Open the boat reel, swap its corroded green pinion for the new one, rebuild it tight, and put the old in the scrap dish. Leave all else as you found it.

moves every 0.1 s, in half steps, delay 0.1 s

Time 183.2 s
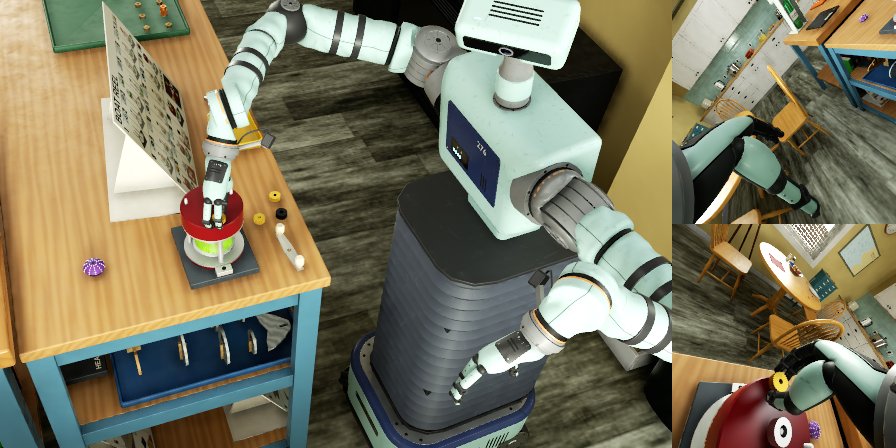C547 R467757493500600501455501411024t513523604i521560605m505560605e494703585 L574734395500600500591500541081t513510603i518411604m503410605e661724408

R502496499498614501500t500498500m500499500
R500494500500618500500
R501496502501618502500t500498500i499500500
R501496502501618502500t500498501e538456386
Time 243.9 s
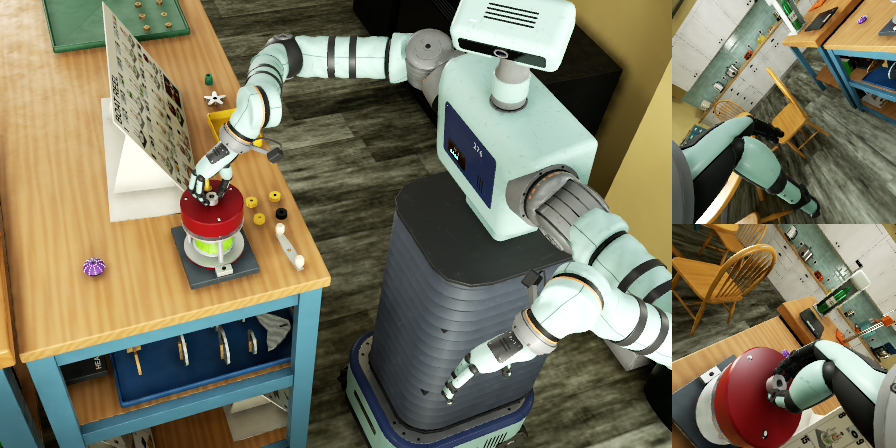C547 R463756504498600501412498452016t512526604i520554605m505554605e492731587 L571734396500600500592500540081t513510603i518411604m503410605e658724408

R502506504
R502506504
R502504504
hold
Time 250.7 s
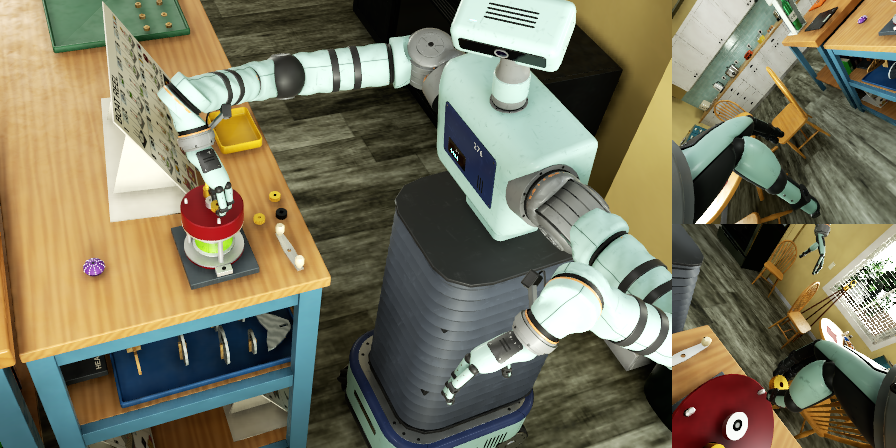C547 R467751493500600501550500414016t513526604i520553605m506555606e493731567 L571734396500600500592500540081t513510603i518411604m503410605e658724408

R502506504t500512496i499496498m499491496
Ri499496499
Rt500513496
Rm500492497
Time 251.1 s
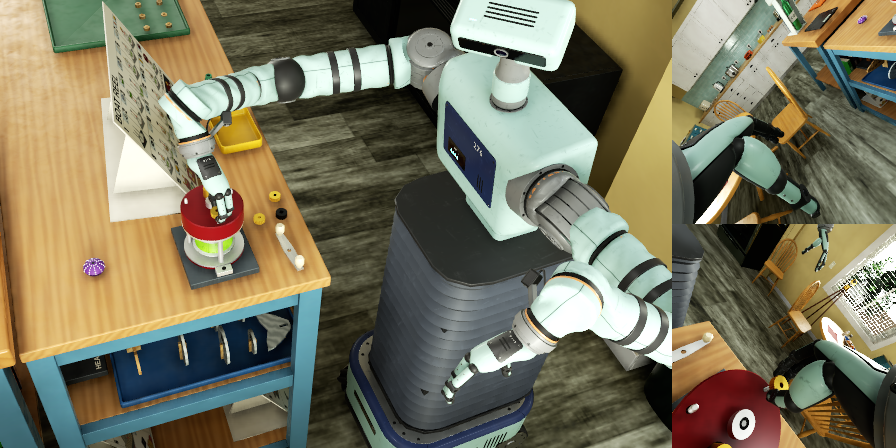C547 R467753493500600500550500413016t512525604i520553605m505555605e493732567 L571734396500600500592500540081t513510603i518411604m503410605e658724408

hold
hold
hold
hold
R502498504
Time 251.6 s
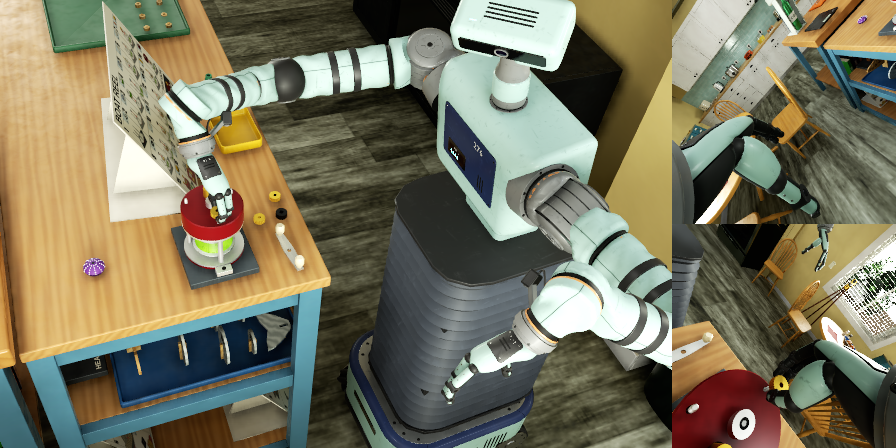C547 R467753493500600500550500413016t512525604i520553605m505555606e493732567 L571734396500600500592500540081t513510603i518411604m503410605e658724408

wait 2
R502496504
hold
R502498504
R505502504
R506506503
R504508503
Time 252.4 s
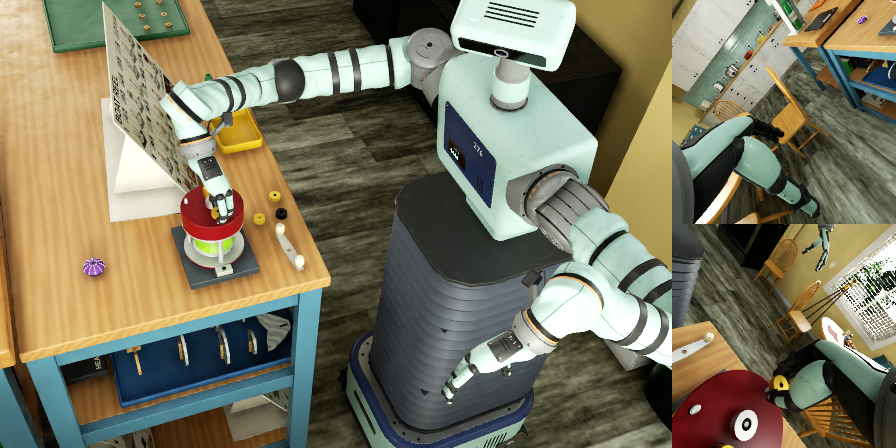C547 R467754493500600500550500413016t512525604i520553605m505555606e493733568 L571734396500600500592500540081t513510603i518411604m503410605e658724408

R502506504
R502504504
R502502504
R502502504t500515495i499495498m500490496
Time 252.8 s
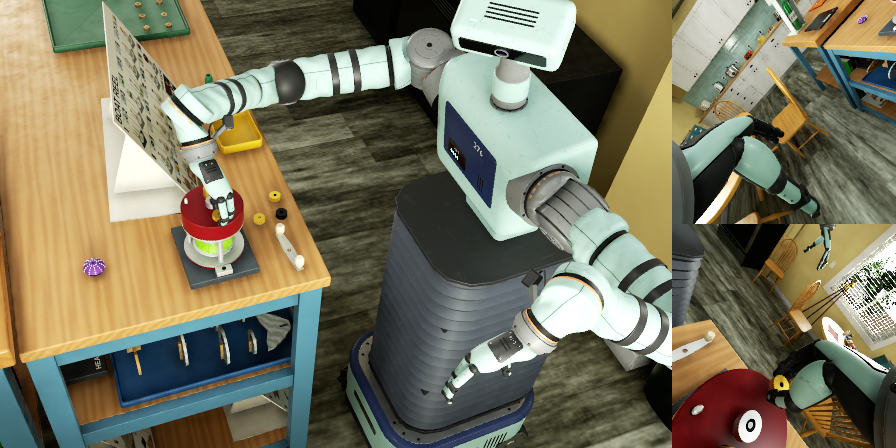C547 R467756493500600500550500413016t512525604i520553605m505555606e493734568 L572734396500600500592500540081t513510603i518411604m503410605e658724408

hold
hold
Rt501513496i500497499m499491496
Rt501515495i500496499m499490496
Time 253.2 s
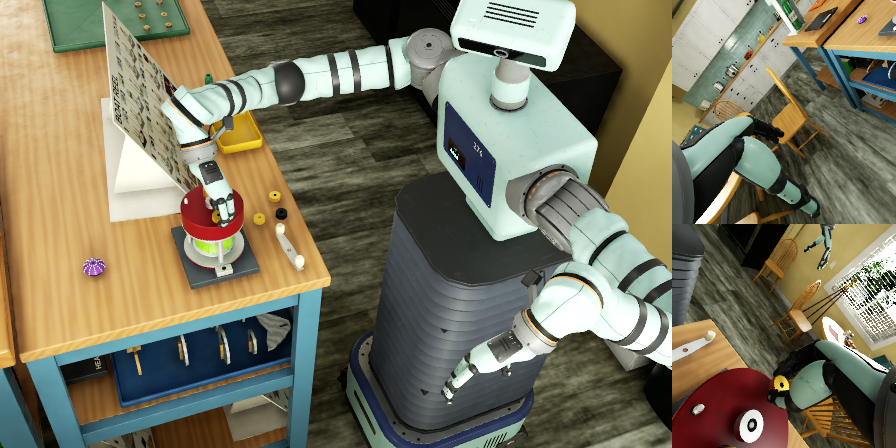C547 R467756493500600500550500413016t511525604i520552605m506555606e493734569 L571734396500600500592500540081t513510603i518411604m503410605e658724408

R502500504t502519494i499494498m499488495
R502502504
R502502504
R502500504500506500500t502517494
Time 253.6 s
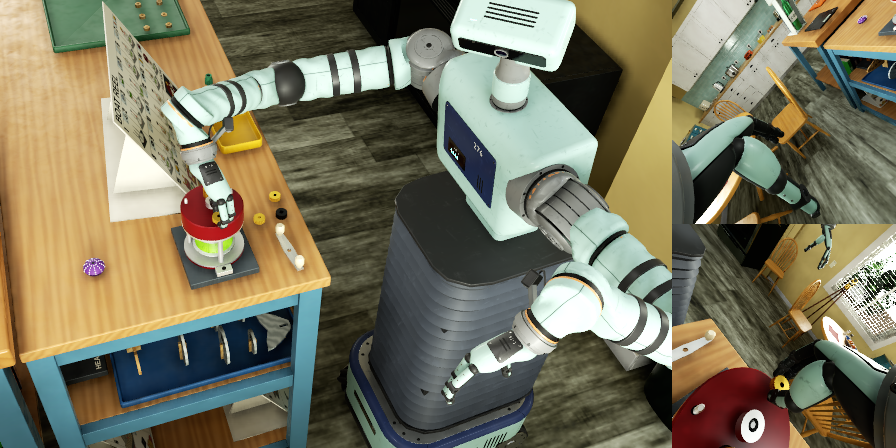C547 R467757493500600500550500413016t511526604i520552604m506555605e493735569 L571734396500600500592500540081t513510603i518411604m503410605e658724408

R502498504500540500500e499518525
R502498504500576500500t502519493i499494498
R500498504500600500500t503521492i499493498m499487494
R500498504500612500500t503520493e499500550
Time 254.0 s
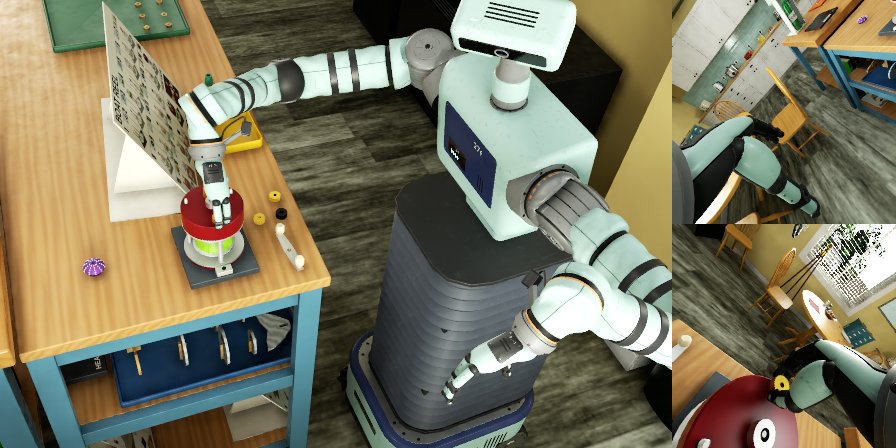C547 R468757493500600501502501400015t511526604i520553605m506556605e493737578 L572734396500600500592500540081t513510603i518411604m503410605e659724408

R502500504498616501500m499486494
R502500504498616501500
R500498504500618500500
R500498504500618500500
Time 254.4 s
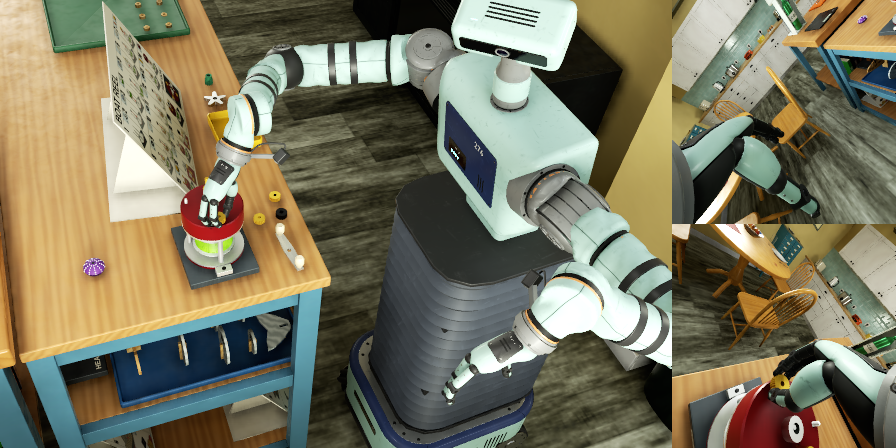C547 R468757492501600500424501435015t512527604i520553605m505557605e492732580 L571734395500600500592500540081t513510603i518411604m503410605e659724408

R500498504500618500500t502517494
R501498506501618502500
R501500506503618501500
R503500505503616501500t499512496i499493498m500489496e528410402
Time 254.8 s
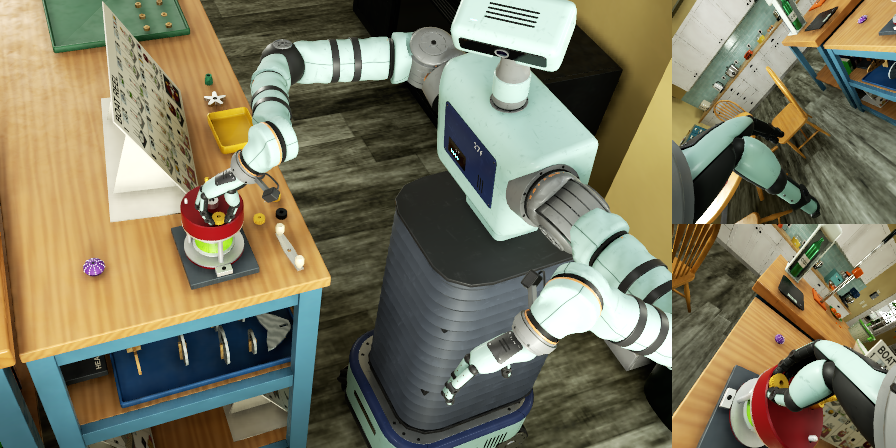C547 R467757492501600499402501519015t515527604i520554605m505556605e493718563 L571734395500600500592500540081t513510603i518411604m503410605e658724408

R504500507503604501500t499505499i500498500m500497500e542394404
R505500506503586501500t499500500i500501500m500501500e562388402
R504496507501526502500t498499500m499502500e542416460
R502492508498454501500t498498500i499501500m500502500e497466533
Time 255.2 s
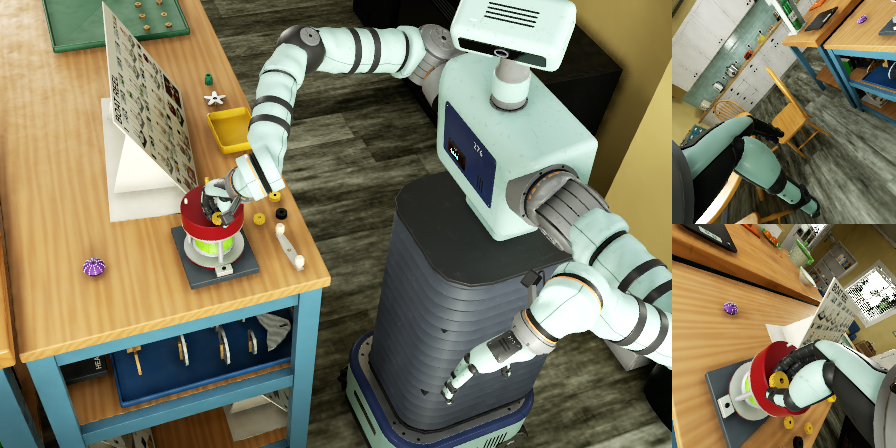C547 R468758492500600500426500567019t515525605i521557606m506558606e503696548 L571735395500600500592500540081t513510603i518411604m503410605e658724408

R502494508499410498500t499498500i499501500m500502500
R501494506497390499500t499497499i499502499m500503500e455540604
R501496506497384499500m500501500
R502496504498384501500
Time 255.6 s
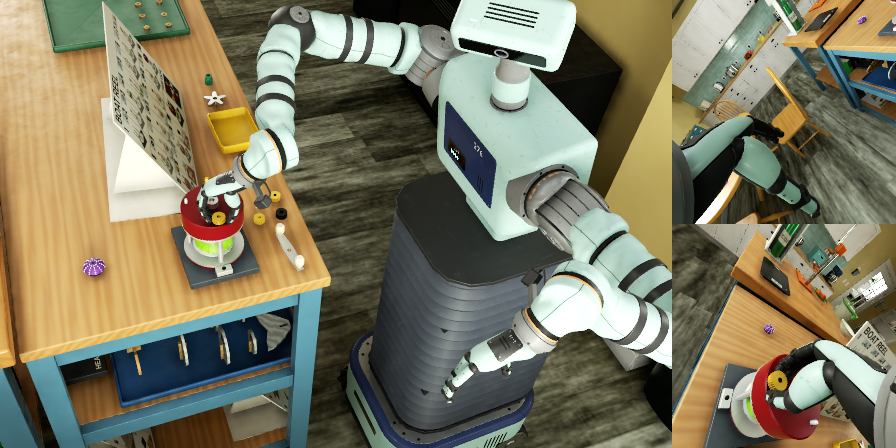C547 R468757493501600500400501495025t514523604i520560605m505560606e494702569 L571734396500600500592500540081t513510603i518411604m503410605e658724408

R501496502500384500500
R499496503500382500500
R500498504497382499500
R500496504497384499500i500499500
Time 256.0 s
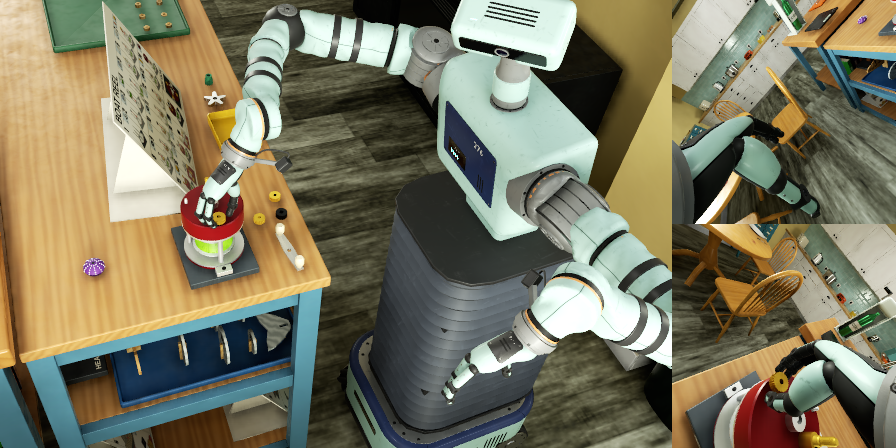C547 R468757493500600501442501419026t513522604i520560605m505560606e492714586 L571734396500600500592500540081t513510603i518411604m503410605e659724408

R497496504499384498500i500498501
R498498501499384498500t499499501i500502501
R501498502497392499500t499502501
R501496502497406499500
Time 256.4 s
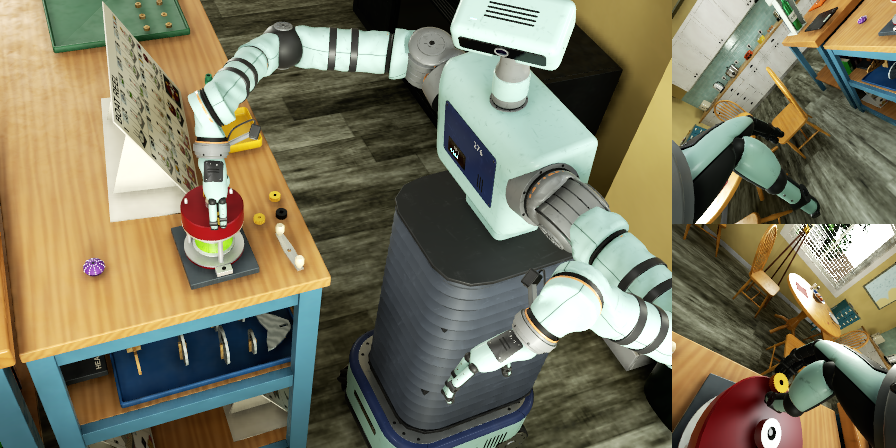C547 R467757493500600501524501403027t513521604i520561606m505560606e491723579 L571734396500600500592500540081t513510603i518411604m503410605e659724408

R503496501498468501500t500501500i500497499m500498499
R504496503501546502500t501508498i499491499m500493498
R503496505501592502500t502518494i499487497m499489496
R503498505500610500500t503526490i498486496m499487495
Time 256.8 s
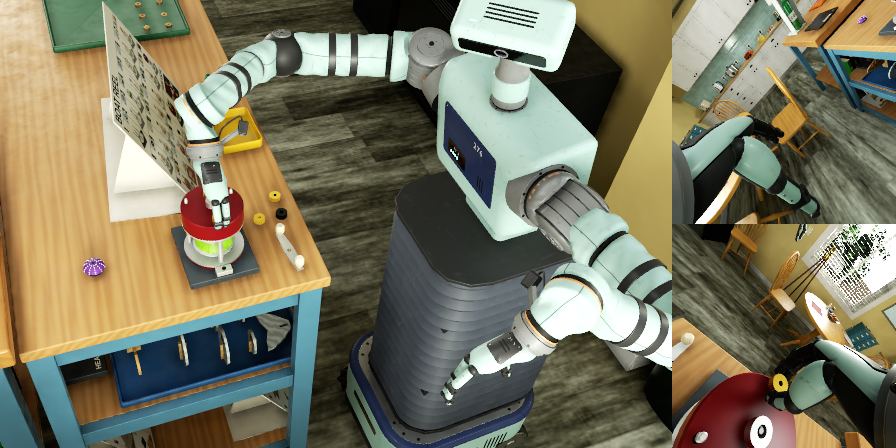C547 R467757493500600501506501400018t513526604i520555605m505557605e492722583 L571734396500600500592500540081t513510603i518411604m503410605e659724408

R505498504498616501500t502522491m499487495
R504498503498616501500t502521491i498487496m500485494
R502496504498616501500
R502496504500618500500
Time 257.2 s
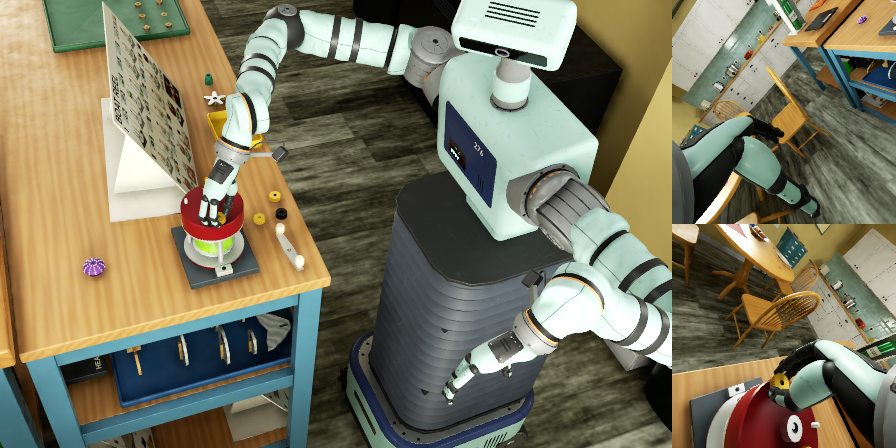C547 R468757493501600500427501432015t513528603i520555605m506557605e492710584 L572734395500600500592500540081t513510603i518411604m503410605e659724408

R502496504501618502500t502519492
R500496504501618502500t501517494i498489497m499487496
R501498506501618502500t501515494
R501498506503618501500t500513496i498492498m499490497
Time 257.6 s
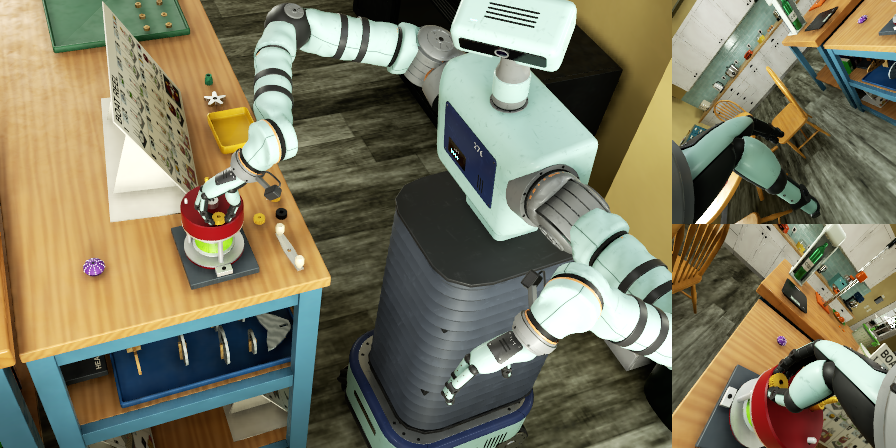C547 R468757492501600499401501515016t514527604i520555605m506557605e496699564 L571734395500600500592500540081t513510603i518411604m503410605e658724408

R501496506503610501500t499506498i499496499m500496498
R503496505504594503500t499501500i500501500m500501500
R504496507501530502500t499500500m500502500
R504496507500454500500t499500500i500502500m500503500
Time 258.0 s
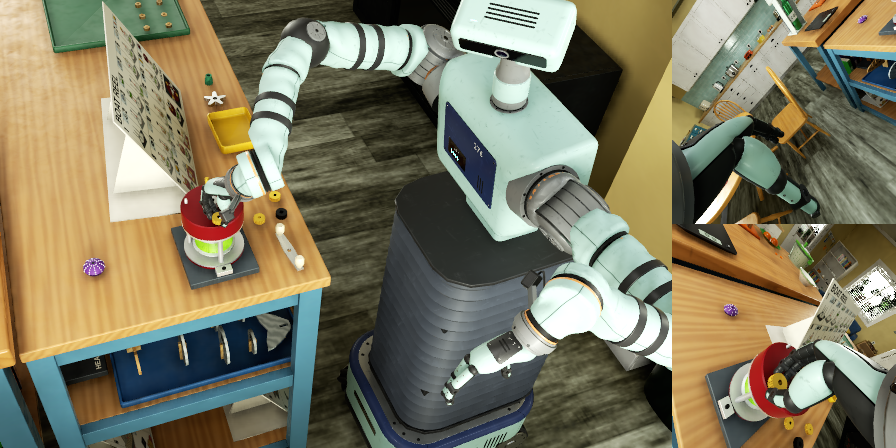C547 R467757492500600500426500567019t515525604i521557605m506558605e503695548 L571735395500600500592500540081t513510603i518411604m503410605e658724408

R503498510500408500500t499499500i500502500m500503500
R502498508500390500500t499499499m500502500
R502498504500384500500t499499499m500499500
R501498502500382500500
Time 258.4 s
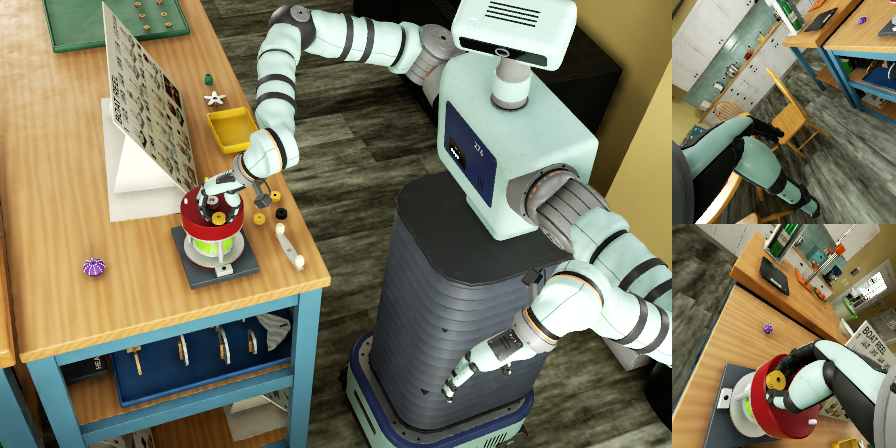C547 R468757493501600500400501496023t514524604i521560605m506560605e495702569 L571734396500600500592500540081t513510603i518411604m503410605e658724408

R501496502498382501500i500499499
R502496504498382501500
R500496504499382498500
R500496504499384498500
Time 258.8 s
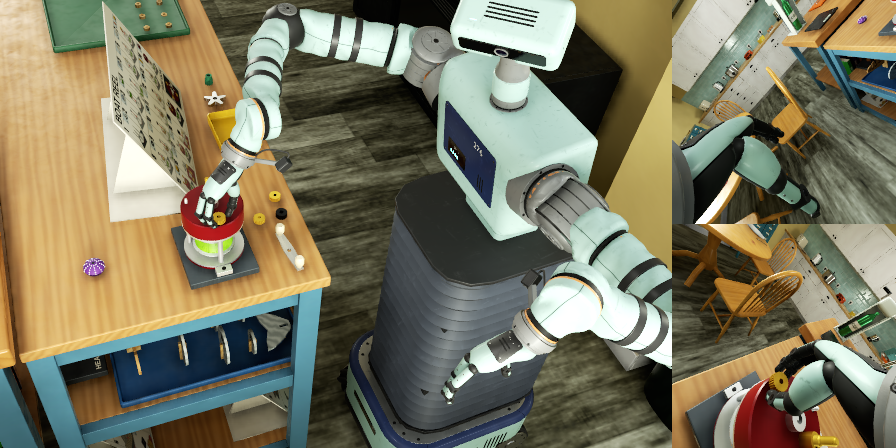C547 R468757493501600501442502419023t514524603i521559605m506560605e492713585 L571734396500600500592500540081t513510603i518411604m503410605e659724408

R499496503497384499500m500498499
R499498503497384499500t499498501i499502501m499499500
R501498502498392501500i499501501
R503498501498402501500t500506499i499497500m499495499
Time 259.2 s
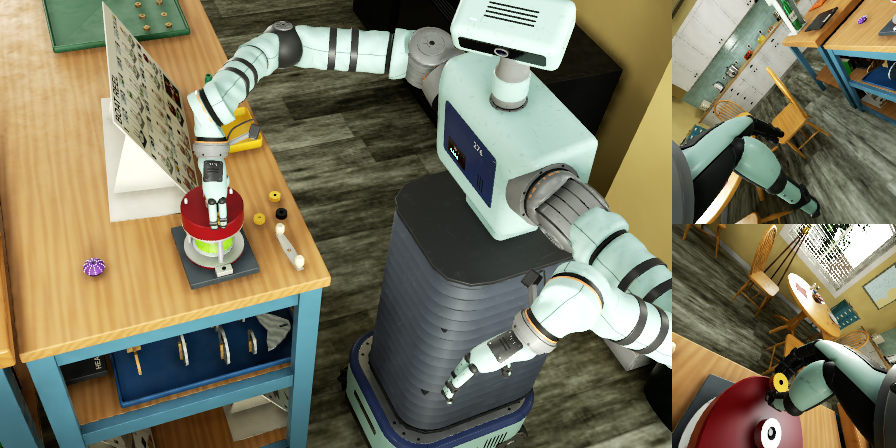C547 R467757493500600501524501403025t513522604i520561605m505559605e491723579 L571734396500600500592500540081t513510603i518411604m503410605e659724408

R503496501498436501500t501517495i499490498m500490497
Rt503526490i498486496m500486495
R504496503500496500500
Rt501524490i499490497m499487495
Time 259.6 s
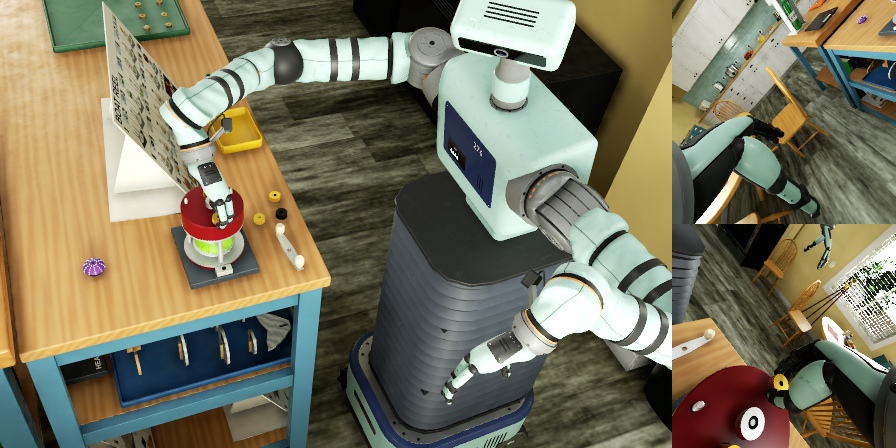C547 R467757493500600500550500414016t514527603i519555604m505556605e492724572 L571734396500600500592500540081t513510603i518411604m503410605e659724408

R502496504t501522491m499488495
R502496504501504502500t500518493i500493498m500489496
R502496504501532502500t500515495i499494499m500491497
R504496503500570500500i499495499
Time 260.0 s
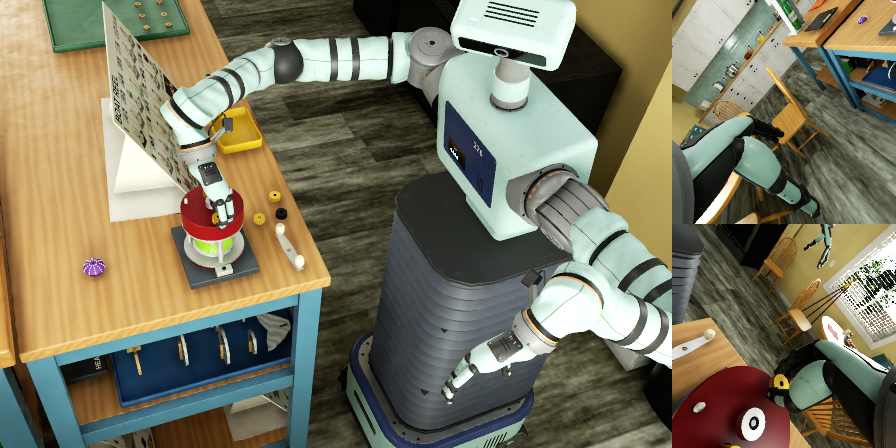C547 R467757493500600501541501409016t514527603i520555604m505556605e492724575 L571734395500600500592500540081t513510603i518411604m503410605e659724408

R502496504500596500500
R502498504500610500500t500517494i499494498m500490496
R502498504500616500500t501517494i499493498m500489496
R502498504498616501500t501518494
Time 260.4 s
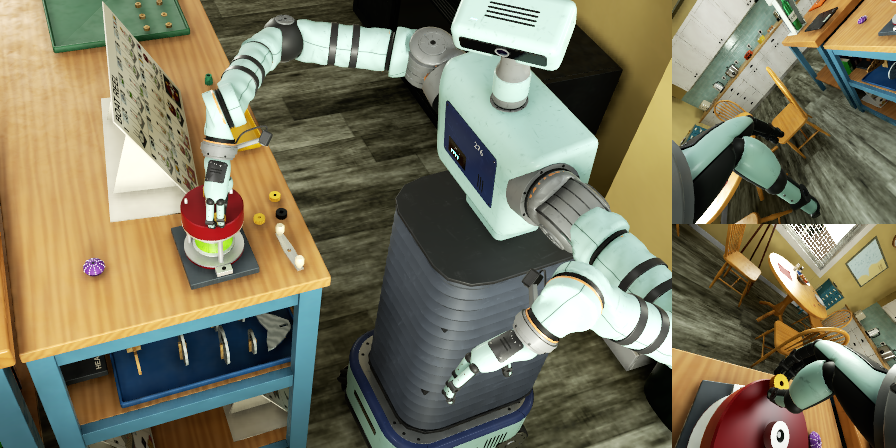C547 R468757493501600501462501407016t513527603i520555605m505557605e492716586 L572734396500600500592500540081t513510603i518411604m503410605e659724408

R502498504498616501500t502518493m500488495e505440466
R502498504500618500500t502517493
R500498504501618502500t501516494
R500496504501618502500
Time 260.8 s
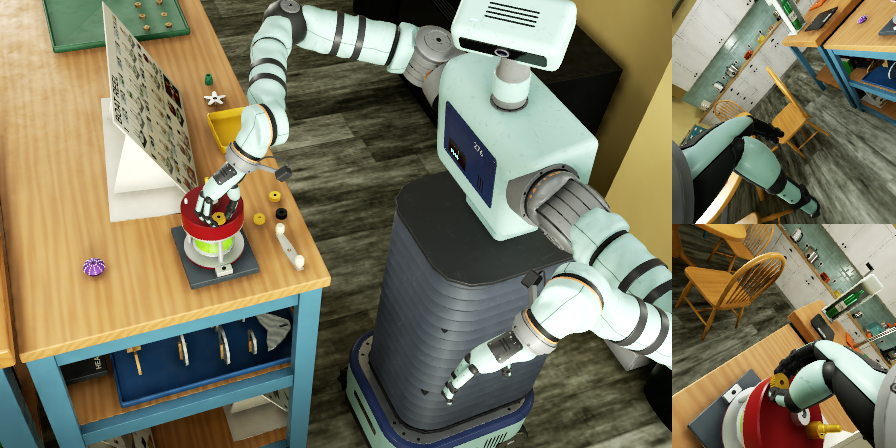C547 R468757492501600499404501471016t513528603i520556605m506557605e494703575 L571734395500600500592500540081t513510603i518411604m503410605e658724408

R501496506503616501500t501518493i498491497m499487495
R501498506503616501500t501515494i499492498m499489496
R501496506503610501500t500507498i499497499m500495499
R502496508503594501500t499500500i500501500m500501500
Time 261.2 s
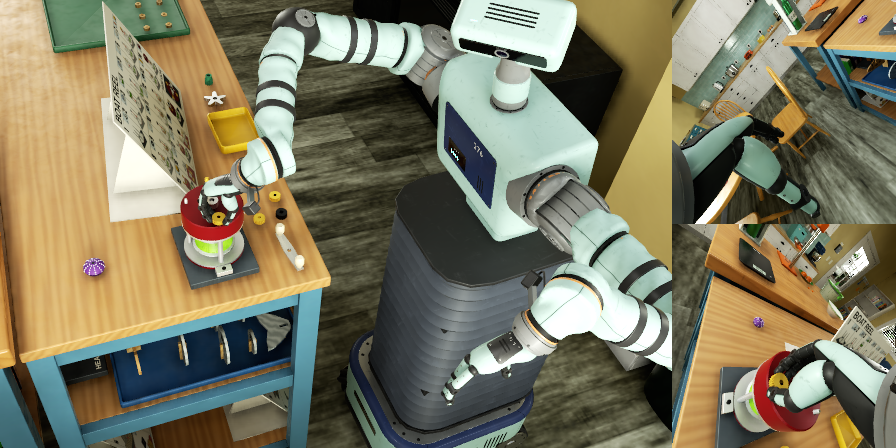C547 R467757492500600499416501554017t515527604i520556605m505556605e501695552 L571734395500600500592500540081t513510603i518411604m503410605e658724408

R504496507503530501500t499499500m500502500
R504496507503454501500t499499500i500502500m500503500
R502498508502410499500i500502500m500502500
R501496506499390498500
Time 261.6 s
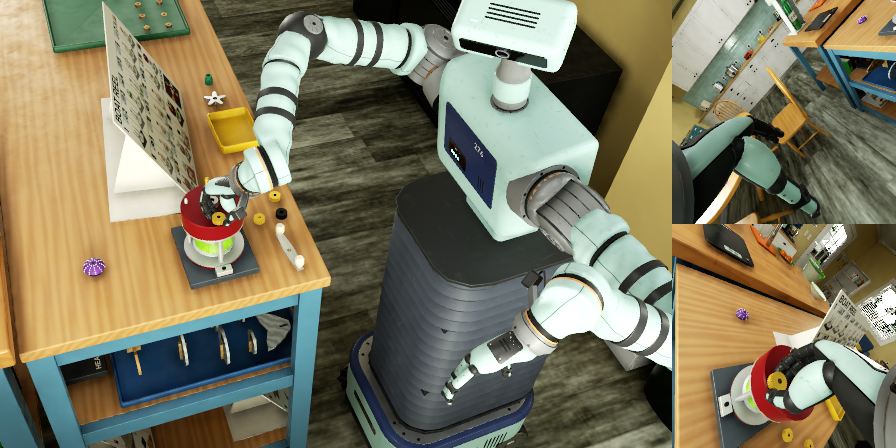C547 R468757493500600500408500539022t514525604i520559605m506559605e499696557 L571734396500600500592500540081t513510603i518411604m503410605e658724408

R502496504499384498500m500499500
R502496504500382500500m500499500
R500496504500382500500
R500498504500382500500
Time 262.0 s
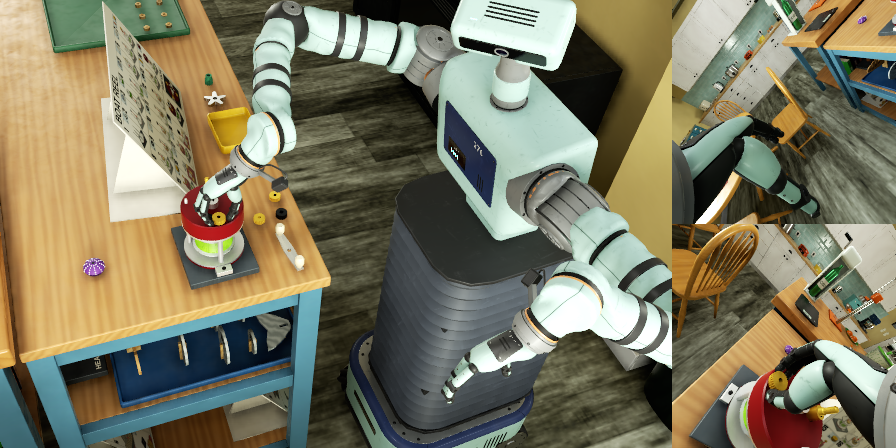C547 R468757493501600501407501463023t514525604i521560605m506559605e494704574 L571734396500600500592500540081t513510603i518411604m503410605e658724408

R500498504498382501500i500499500
R500496504497384499500i500499500m500498500
R497496504499384498500i500498500
R498498501499384498500t499499501i499500501m500499500
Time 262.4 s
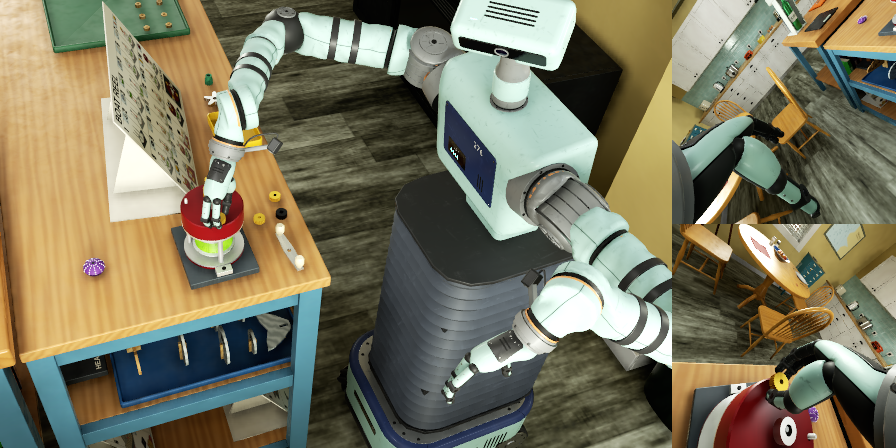C547 R467757493500600501482501402022t514525604i521559605m505560606e492718586 L571734396500600500592500540081t513510603i518411604m503410605e659724408

R501498502497392499500t499502500i499498500m500497499
R503498501498406501500t500513496i499494498m500492497
R503498501498468501500t502523491i499488496m499488495
R504496503500544500500t502526489i499487496m499487495
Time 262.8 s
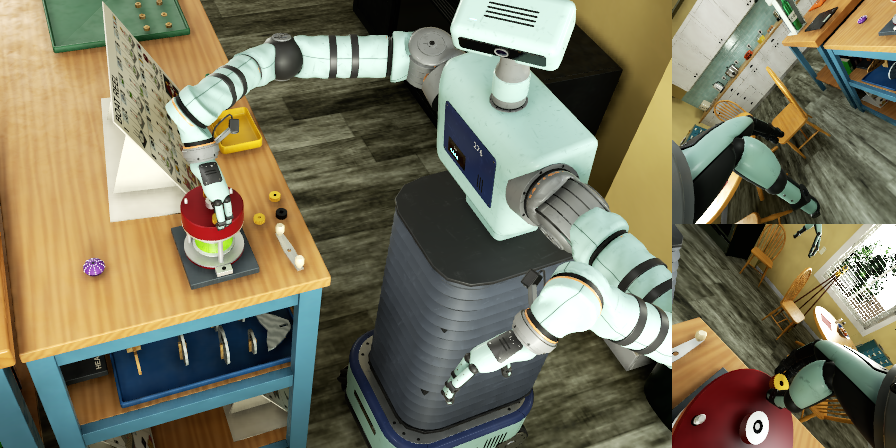C547 R467757493501600500539500408017t514526604i520555604m505556604e492724576 L571734395500600500592500540081t513510603i518411604m503410605e658724408

R505496504501592502500i499490497
R504496503501612502500m500488496
R504496503500616500500
R502496504498616501500
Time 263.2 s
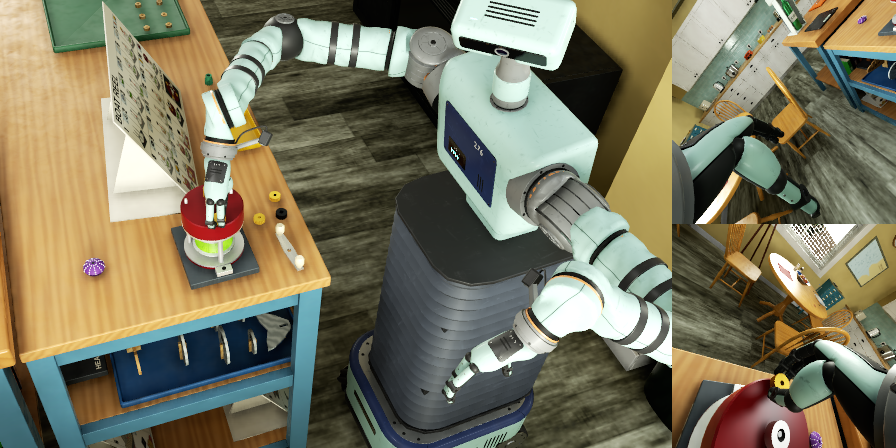C547 R468757493501600501463501407016t513528603i520555604m505557605e492715586 L572734396500600500592500540081t513510603i518411604m503410605e659724408

R502496504498616501500t503521491i498491498e506438468
R502496504501618502500t502519492i498492498m500488495
R500496504501618502500t502517493m500489496
R500496504501618502500t501516494i499492498
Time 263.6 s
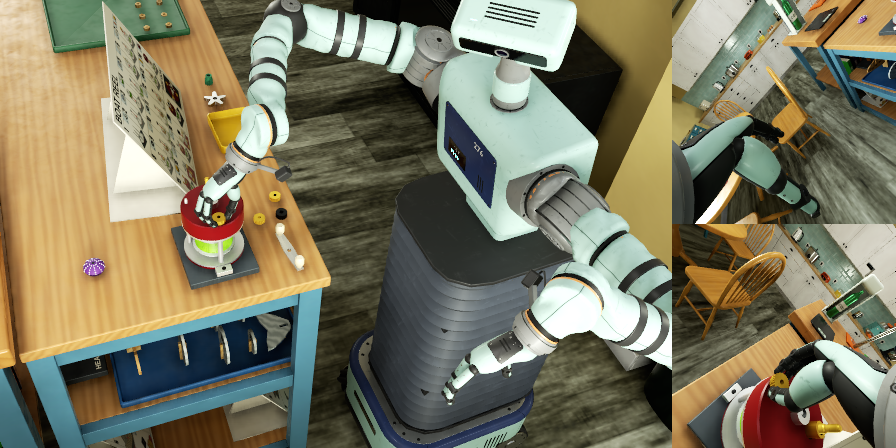C547 R468757492501600499404501471016t514528603i520556605m506557605e494702575 L571734395500600500592500540081t513510603i518411604m503410605e658724408

R500496504501618502500t501515494m499490496
R501496506503616501500t500513495i499493498m499492497
R501496506503608501500t500506498i499497499m500497499
R501496506503594501500t499500500i499500500m501501500
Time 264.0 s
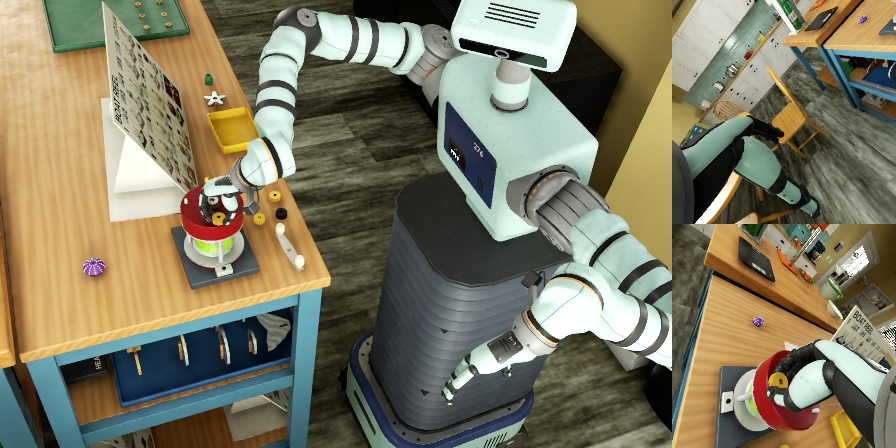C547 R467758492501600499411501546017t515527604i521556605m505557605e499696557 L571734395500600500592500540081t513510603i518411604m503410605e658724408

R502496508501530502500t499500500i499502500m501502500
R504496507501454502500t499500499i500502500m500503500
R502496508500408500500t500499499i500503500m500503500
R502498508500388500500m500501500
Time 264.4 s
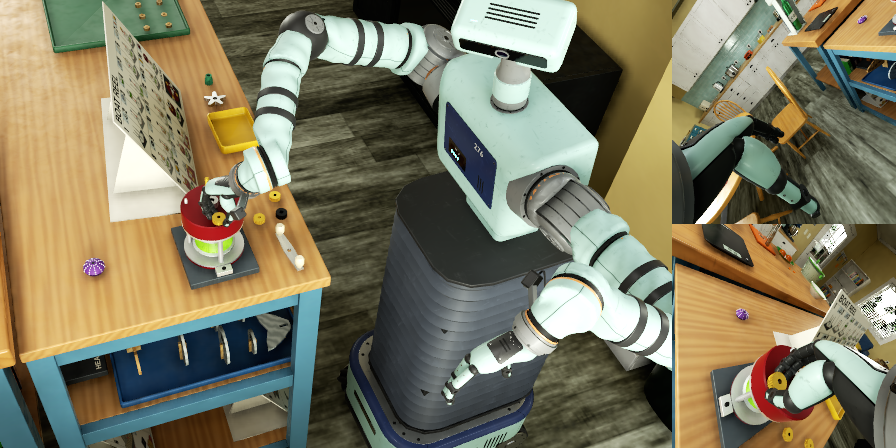C547 R468757493500600500408500539022t514525604i520559605m506560605e500695557 L572734396500600500592500540081t513510603i518411604m503410605e658724408

R502498504500384500500t499500500m500499500
R501496502500382500500
R501496502500380500500
R500496504500380500500t500499500i500498500
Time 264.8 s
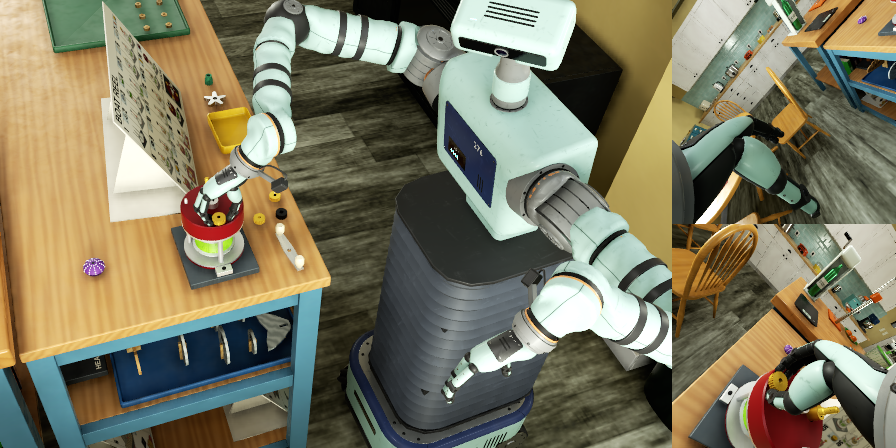C547 R468757493501600501412501453023t514525603i520560605m506559605e493706579 L571734396500600500592500540081t513510603i518411604m503410605e658724408

R501496506497382499500m500499500
R500498504497382499500i500498500
R499498503498382501500t500499500i500498500
R499496503497384499500t499498501i500501500m500500501
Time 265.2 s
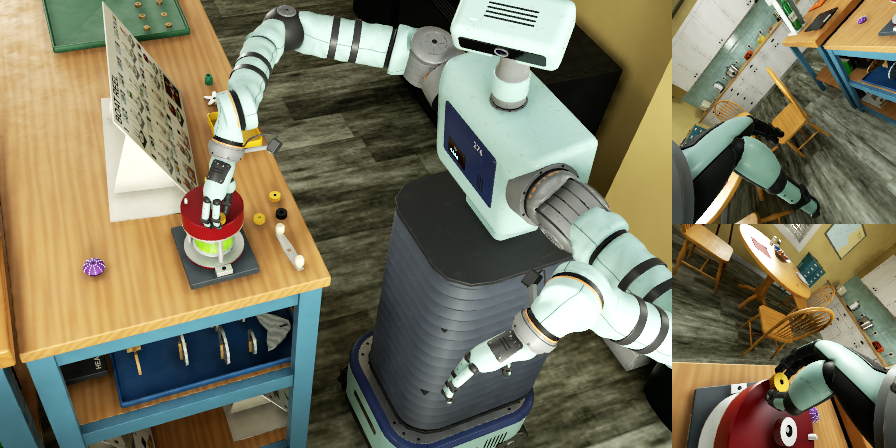C547 R467757493500600501482501402023t514524603i520559605m506560605e492717586 L571734396500600500592500540081t513510603i518411604m503410605e659724408

R499496503497392499500i499500500m500499500
R501498502498404501500t500507499i499496500m500495499
R503498501498438501500t501518495i499490498m499490497
R504496503500476500500t502526490i499487496m499487495
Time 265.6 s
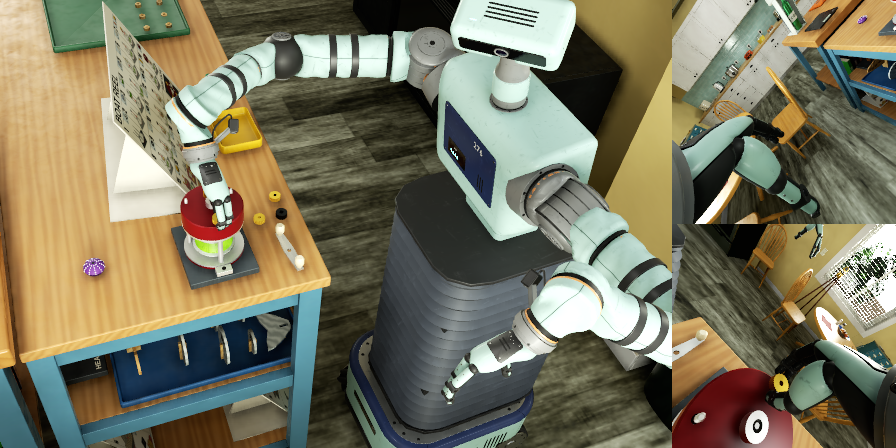C547 R467757493500600500548500412019t513525604i519556605m505557605e492723573 L571734395500600500592500540081t513510603i518411604m503410605e658724408

Rt502524490
Rt501519493i499491498m500490496
R504496503500502500500t502519493m500489496
R504496503500532500500t502522491i498489497m500488495
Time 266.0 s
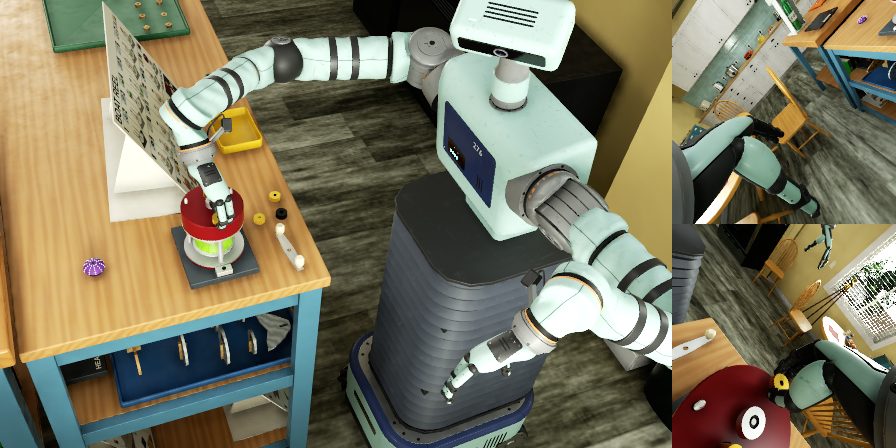C547 R467757493501600500550500413016t513527604i520555605m504556605e492723573 L571734396500600500592500540081t513510603i518411604m503410605e659724408

R504496503501572502500
R504496503501598502500t502519492i498492497m501490496e499468564
R502496504500610500500t501517494i499493498m501491497
R504496503498614501500t501515495i499494498m501492497
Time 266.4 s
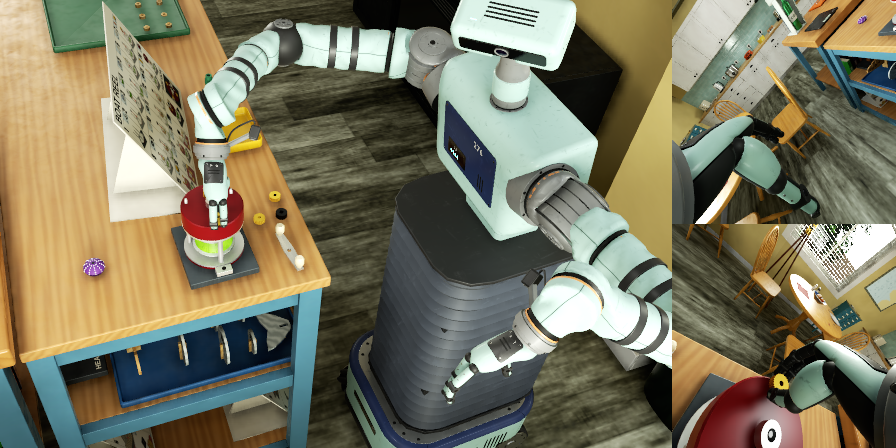C547 R467757493500600502484502401016t513527603i520555605m505557605e492717585 L572734396500600500592500540081t513510603i518411604m503410605e659724408

R504496503498616501500t501514495i499493498
R504498503498618501500t501513496
R503496501498618501500
R501496502499618503500t502515494i498491497m500489496
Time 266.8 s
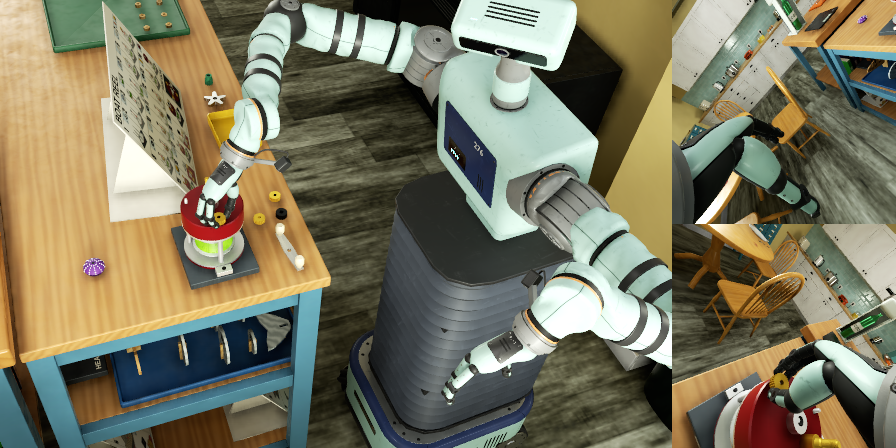C547 R468758493501600500413501450017t513527604i521555605m505558605e493704579 L571734395500600500592500540081t513510603i518411604m503410605e659724408

R502496504501618502500t502516494
R502496504501618502500t502518493i498490497
R500496504501618502500t501517494i498490497
R501496506503610501500t500507498i499496499m500496499
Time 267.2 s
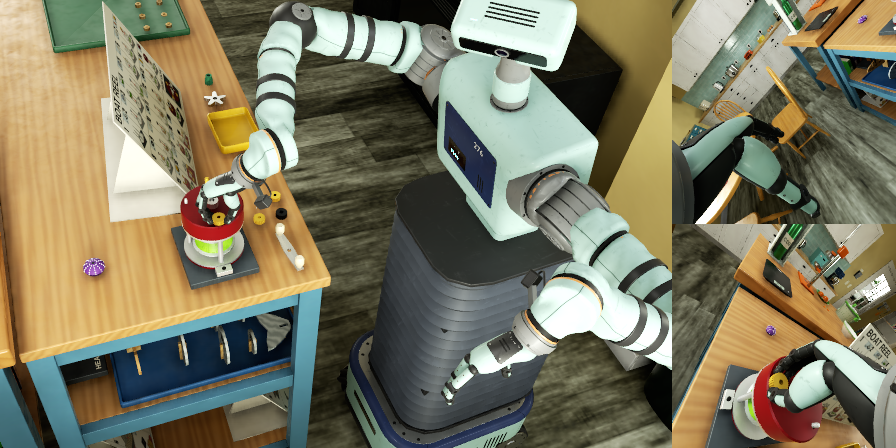C547 R467758492501600499404501526016t514527603i521556605m506557605e497697563 L571734395500600500592500540081t513510603i518411604m503410605e658724408

R503496505503592501500t499500500i500501500m500501500
R503496505501530502500t499499500m500502500
R504496507499454503500t499499500i500502500m500502500
R502496508500408500500t499499500m500502500
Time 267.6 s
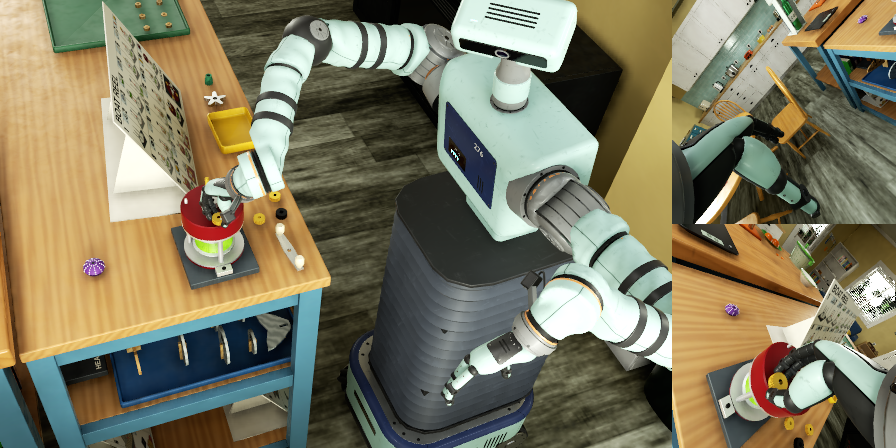C547 R468758492500600500417500556021t514525604i521558605m506559605e502694551 L571734395500600500592500540081t513510603i518411604m503410605e658724408

R501498506500390500500
R500498504498384501500m500499500
R501496502499384498500i499500500
R501496502500384500500e481548593
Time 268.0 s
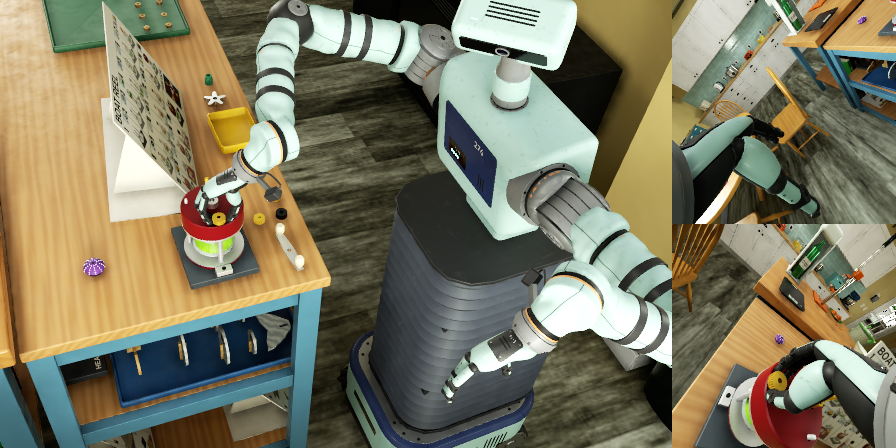C547 R468757493501600501404501474022t514525604i521559605m506559605e494702573 L571734396500600500592500540081t513510603i518411604m503410605e659724408

R500498504498382501500
R500496504497382499500i500499500
R500496504497382499500i500498500
R499498503497384499500
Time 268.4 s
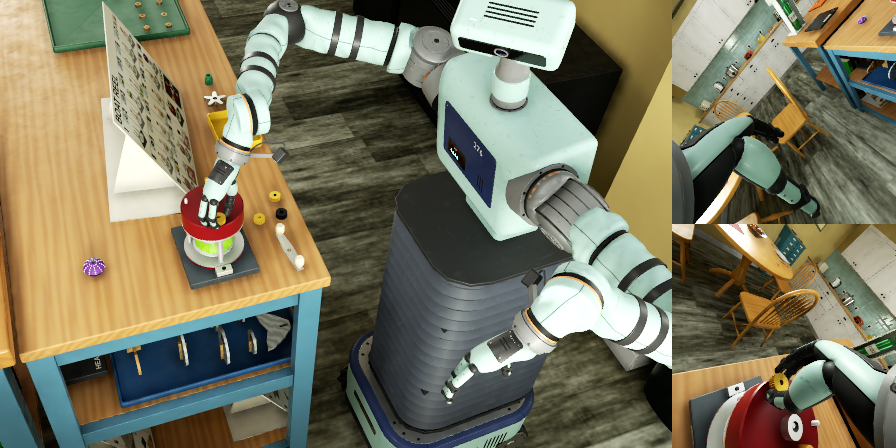C547 R468757493501600501451501413022t514525604i520559605m506560605e492709585 L571734396500600500592500540081t513510603i518411604m503410605e658724408

R496498502500384500500t499499501m500499500
R499498503498390501500t499500500m500499500
R501498502497406499500t500511497i499494499m499494498
R503496501498470501500t502522492i498489497m499488496
